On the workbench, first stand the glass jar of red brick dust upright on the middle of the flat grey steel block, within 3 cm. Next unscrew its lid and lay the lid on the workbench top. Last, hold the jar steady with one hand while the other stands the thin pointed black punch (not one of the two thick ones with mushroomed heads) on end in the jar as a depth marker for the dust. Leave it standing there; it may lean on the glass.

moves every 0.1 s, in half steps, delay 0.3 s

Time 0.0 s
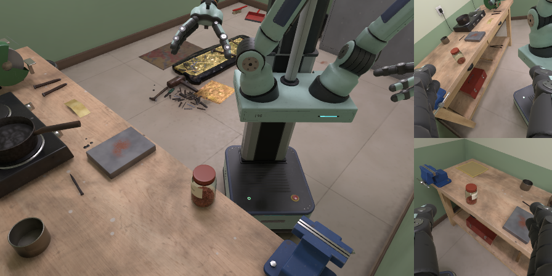C542 R500620491488549414401496511153t500408677i515590678m485590678e592559536 L638615446412546509522523595152t500592677i515409678m485409678e696559525

hold
R493500500501500497500t500504500i500497500m500497500 L496504498t500496500i500504500m500504500
R483500499502502492500t500507500i500493500m500493500 L487510494501496502500t500493500i500508500m500508500
R461500499504504483500t500510500i500490500m500490500 L471524488502492503500t500490500i500510500m500510500
R437500497507506474500t500510500i500490500m500490500 L454538479505490504500t500490500i500510500m500510500
R415500497511510465500t500509499i500490499m500490499e388470481 L438552473506486506500t500491500i500509500m500509500
R400502495514512458500t500507499i500490499m500490499e372472477 L425562467505482508500t500493500i500504500m500504500
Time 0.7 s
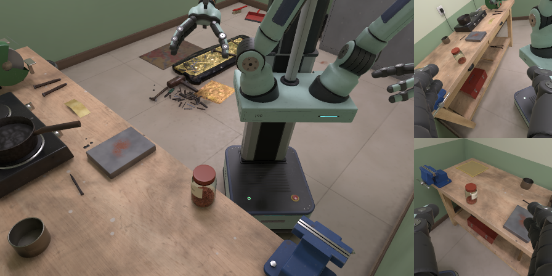C542 R497620491490551414401501513145t500416677i515583679m485583679e587557536 L635618445411545508520523595144t500585677i515418678m485418678e696559524

R394502494517512456500t500506500i500490500m500490500e364480484 L421566465505480508500t500501500i500499500m500499500
R395502491522512456500t500506500i500496500m500496500e367490492 L419566466507480507500t500498502i500505501m500505501
R400502488525514458500t500507500i500496500m500496500 L416566468507478507500t500503500i500501500m500501500
R405502484529516460500t500499500i500496500m500496500 L414566469505478508500t500498499i500502499m500502499
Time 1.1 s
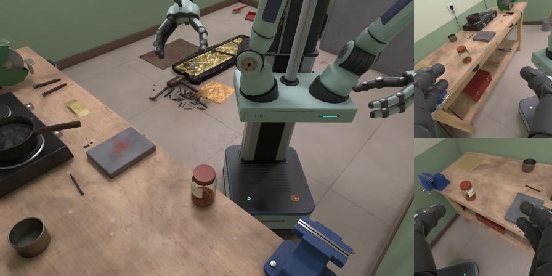C542 R480620491498559419405524520123t500425676i515571678m485571678e568552533 L623628439409541501510520598127t500575677i515425678m485425678e693560519

R413504482531518464500t500507502i500488501m500488501 L414564472505478508500t500494500i500503500m500503500
R418506479534520467500t500499500i500499500m500499500 L413564475506480506500t500484501i500511501m500511501
R427506475536522470500t500501500 L411560476506480506500t500501500i500500499m500500499
R435506472538524474500t500500499 L412556477504480507500t500505498i500496499m500496499
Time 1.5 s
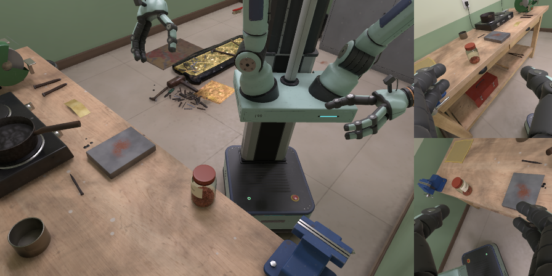C542 R460621488512572432419547535113t500430677i515565678m485565678e542552533 L606641432407536490495515599126t500576677i515427678m485427678e687562509

R446506470537528479500 L416552482504482507500t500507498i500494499m500494499e447518453
R454508468537530484500 L419548485503482505500
R461510465536532486500i500501500m500501500 L419544485503482505500
R468510464536536489500 L419542488503484505500
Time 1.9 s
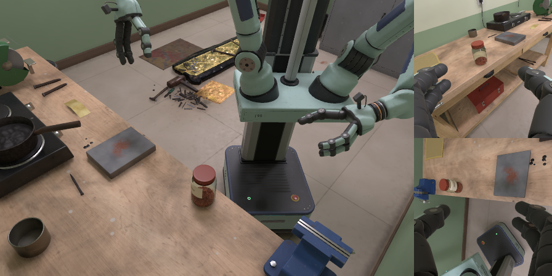C542 R446622484520584450437550559110t500432677i515564678m485564678e521556537 L587653427408532479482510598122t500573677i515429678m485429678e679566498

R472510463534540490500 L415540490503484505500
R476512463533544493500 L412540492503484505500
R480514461532548494500 L406540493502482503500
R485516457529552498500 L400540492502482503500
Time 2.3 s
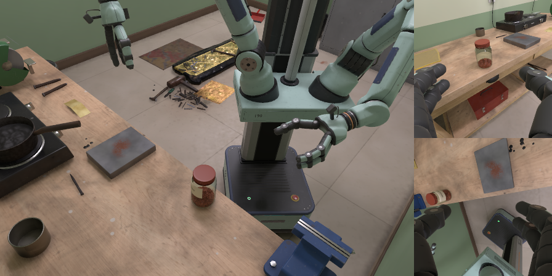C542 R438625477519593469459537583110t500433677i515565678m485565678e505562539 L571663424409530470471506595124t500574676i515428678m485428678e667570489

R488516455529556501500e457534470 L397542494503482505500
R493514455527558502500e464532466 L402538495502482506500
R494516457521560503500 L413534498500484504500
R498516456518560505500 L431524499499488503500
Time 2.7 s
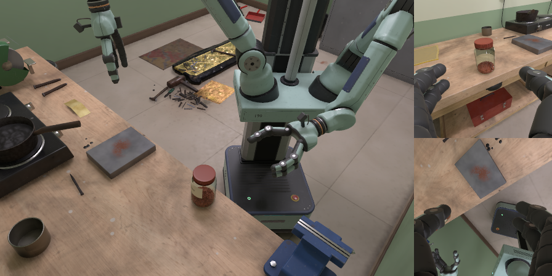C542 R434628469514598484492517598110t500433677i515565678m485565678e494569536 L551671422412528461460503592124t500574676i515427678m485427678e650576483

R501514457515562509500 L454514498501492502500
R502512458511558510500 L476506499
R501512464509552511500 L490502499
R502510473507540507500 L498500501498498501500
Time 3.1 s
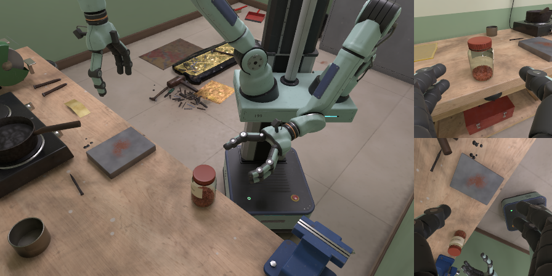C542 R433631459507600495539502592110t500433677i515565678m485565678e488575526 L534678421416526453451500587124t500574676i515427678m485427678e629584483

R502506480503526505500
R501504490502514503500 L500500500500500500500
R501500497501506502500
hold
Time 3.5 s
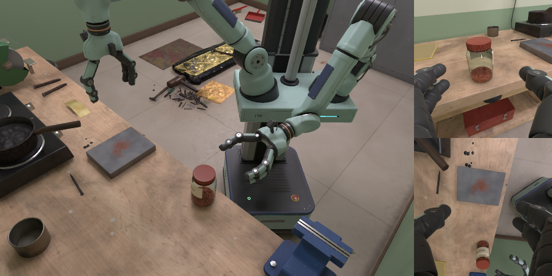C542 R433633453501600499563500577110t500433677i515565678m485565678e488576522 L533678421416526451450500586124t500574676i515427678m485427678e627584483

hold
hold
L495504496t500495500i500504500m500504500
L486508490t500493500i500505500m500505500
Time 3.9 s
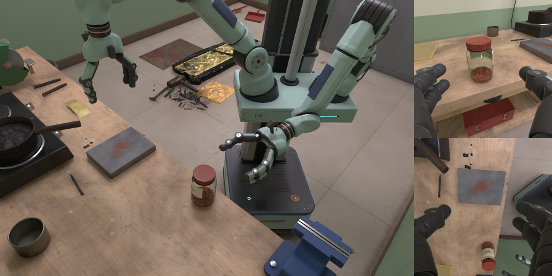C542 R432634452500600500567500574110t500433677i515565678m485565678e488577521 L533679421416526452450500587124t500574676i515427678m485427678e627584483

L474518481i500506500m500506500
L461524472
L450536465
L443540458t500499501i500504501m500504501
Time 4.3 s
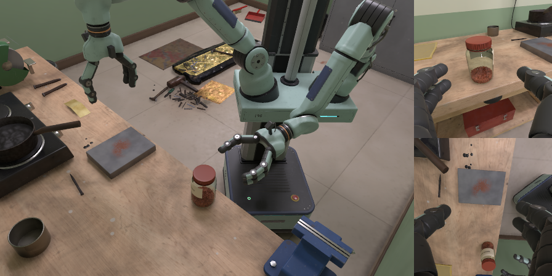C542 R433634452500600500567500575110t500433677i515565678m485565678e488577521 L531680420416526452450500587115t500569676i515431678m485431678e626586482

L441540459t500502500i500501500m500501500
L445536461t500498500i500502500m500502500
L452528469t500496500i500504500m500504500
L460522474t500495500i500505500m500505500
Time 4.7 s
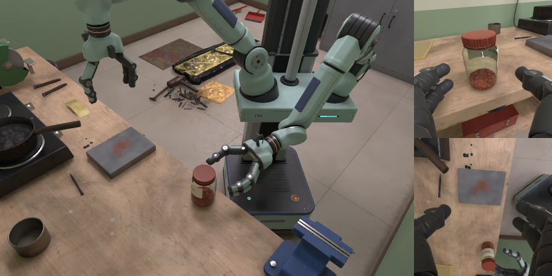C542 R432634452500600500567500575110t500433677i515565678m485565678e488577521 L520687412416526452450500587109t500567677i515435678m485435678e619595478

L469514482t500496500i500505500m500505500
L477508486t500497500
L485502491
L492502495t500501500i500501500m500501500
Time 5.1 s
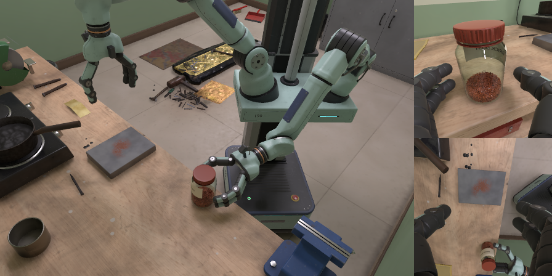C542 R432634452500600500567500575110t500433677i515565678m485565678e488577521 L510693406416526452450500587102t500564677i515439678m485439678e612605476

L496500498t500496500i500505500m500505500
Lt500499500i500501500m500501500
Lt500498500i500501500m500501500
Li500502500m500502500
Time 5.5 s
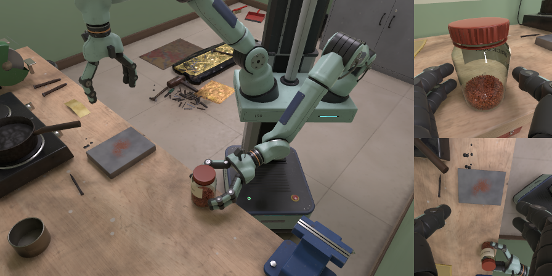C542 R432634452500600500567500575110t500433677i515565678m485565678e488577521 L507694404416526452450500587098t500562677i515441678m485441678e610608475

Lt500496500i500505500m500505500
Lt500495500
Li500505500m500505500
Lt500496500i500505500m500505500
Lt500495500i500505500m500505500
Lt500495500i500505500m500505500
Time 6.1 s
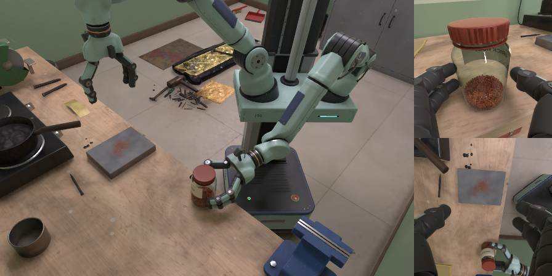C542 R432634452500600500567500575110t500433677i515565678m485565678e488577521 L507694404416526452450500587088t500557677i515447678m485447678e610609475

Lt500495500i500505500m500501500
Lt500495500i500505500m500499500
Lt500499500i500501500m500501500
Lt500491499i500507499m500509499
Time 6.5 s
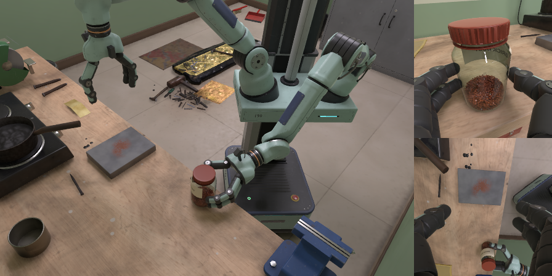C542 R433634452500600500567500575110t500433677i515565678m485565678e488577521 L507694404416526452450500587076t500551677i515453678m485452678e610609475

Lt500481497i500515498m500516498
Lt500474495i500521496m500520497
hold
Lt500473495i500521496m500521497
hold
Lt500474495
hold
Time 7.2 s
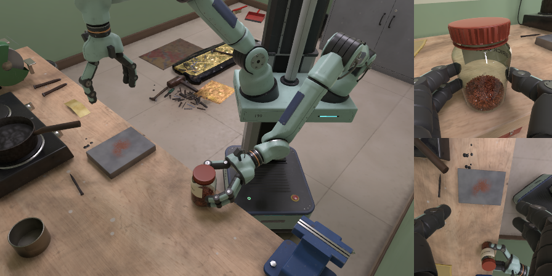C542 R432634452500600500567500575110t500433677i515565678m485565678e488577521 L507694404416526452450500587071t500548676i515455678m485453678e610609475

L501496502
L499488503e508494497
L497470502
L495450503
L486438509
L476436518500502500500
L458444527500504500500
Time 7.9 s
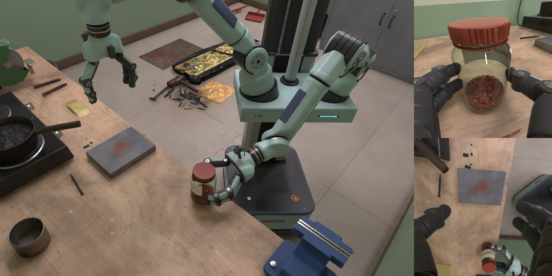C542 R432634452500600500567500575110t500433677i515565678m485565678e488577521 L507690404416526452450500587071t500548676i515455678m485453678e611607475

L443460536500506500500
L427478549500510500500
L418492554500510500500
L413498557500512500500e462526515
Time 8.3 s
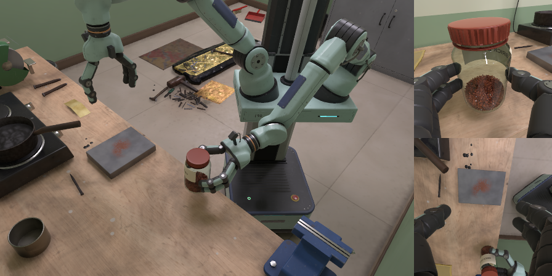C542 R433634452500600500567500575110t500433677i515565678m485565678e488577521 L499678410415526454452500588071t500548676i515455678m485453678e610600481

L411498558498512501500e461530513
L413498557499512503500
L411498558500512500500
L411498558500512500500
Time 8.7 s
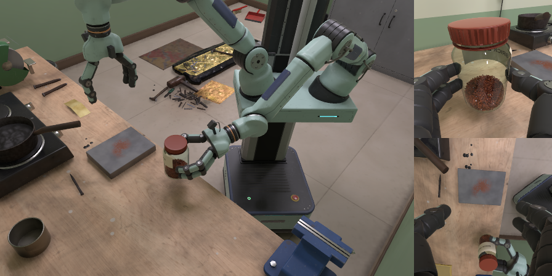C542 R432634452500600500567500575110t500433677i515565678m485565678e488577521 L481677421412526461460500592071t500548676i515455678m485453678e602604485

L411498558500512500500
L411498558500512500500
L413498557500512500500e465558508
L415500556501512502500e467566507
